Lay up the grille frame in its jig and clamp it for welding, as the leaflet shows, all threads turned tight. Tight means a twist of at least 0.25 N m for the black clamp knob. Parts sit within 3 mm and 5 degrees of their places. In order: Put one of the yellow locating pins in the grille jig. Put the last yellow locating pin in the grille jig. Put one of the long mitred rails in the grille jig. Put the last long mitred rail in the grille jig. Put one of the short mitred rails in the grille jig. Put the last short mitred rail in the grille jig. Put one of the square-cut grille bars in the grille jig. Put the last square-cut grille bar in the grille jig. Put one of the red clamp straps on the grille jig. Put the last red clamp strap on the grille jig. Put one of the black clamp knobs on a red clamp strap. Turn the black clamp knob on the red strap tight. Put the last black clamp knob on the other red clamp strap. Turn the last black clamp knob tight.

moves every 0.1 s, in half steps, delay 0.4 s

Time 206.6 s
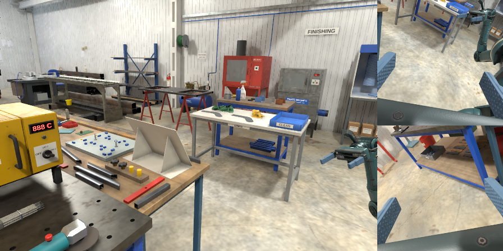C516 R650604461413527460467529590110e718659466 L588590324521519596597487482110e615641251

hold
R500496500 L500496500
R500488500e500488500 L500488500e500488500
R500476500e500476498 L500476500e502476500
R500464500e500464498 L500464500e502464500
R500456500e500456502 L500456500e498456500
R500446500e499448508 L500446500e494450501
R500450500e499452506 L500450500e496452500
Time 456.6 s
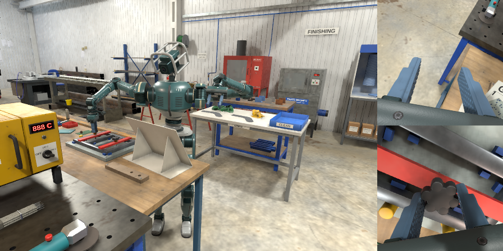C516 R329636653502600501509501400042e354554717 L531561535477553419404500527049e596554629

R500502500500548500500
R500504500502598500500e498498498
R500506500502618500500
R498506500502618498500e496500496
R498506500502618498500
R498506500502620498500e496498496
R498506500502620496500
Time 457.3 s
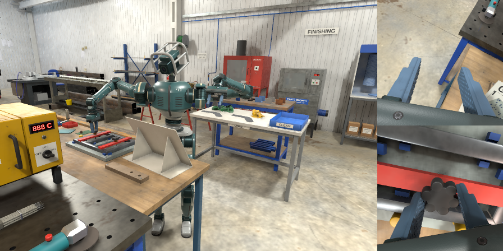C516 R329636652501600500474501403042e354554717 L531561535477553419404500527049e596554629

R498506500502618496500e495500493
R498506500502618496500
R498506500502620496500e496500496
R498506502503620494500
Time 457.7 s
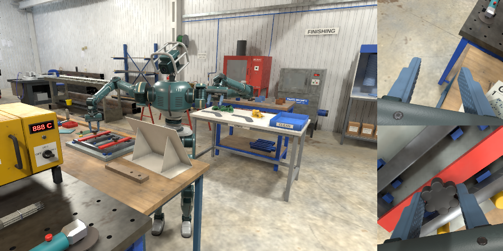C516 R328636652500600500409500459042e354553717 L531561535477553419404500527049e596554629

R498506502501620494500e496500496
R498506502500620496500
R498506502500618496500e498500498
R500506502500618496500
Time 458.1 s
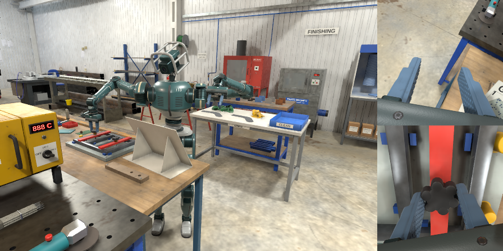C516 R328636652499600500410499544042e354552716 L531561535477553419404500527049e596554629

R500506502500620496500e500500500
R500506502500620496500
R500506502500620496500e498498498
R500506502500620498500
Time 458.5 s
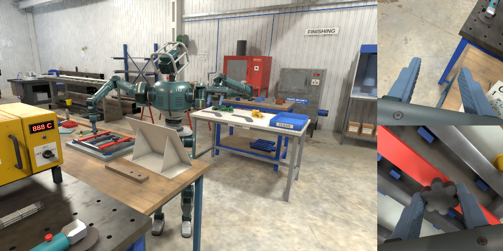C516 R328636652500600501477499597042e353551715 L531561535477553419404500527049e596554629

R500506502500620498500e500498500
R500506502500618496500
R500506502500610496500
R500506502500570498500e498500498
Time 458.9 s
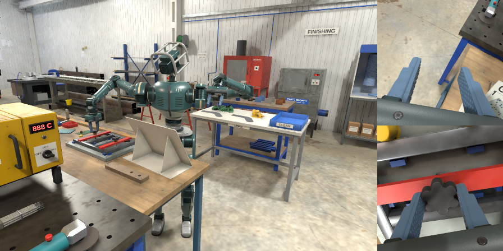C516 R328636653500600501561499580042e353550715 L531561535477553419404500527049e596554629

R500506502500528498500
hold
hold
R500500500500500500500
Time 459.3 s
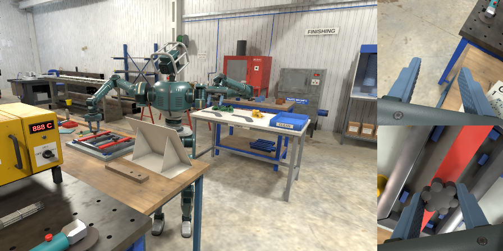C516 R328636653500600501600500506042e353548715 L531561535477553419404500527049e596554629

hold
hold
hold
R498500500500500500516
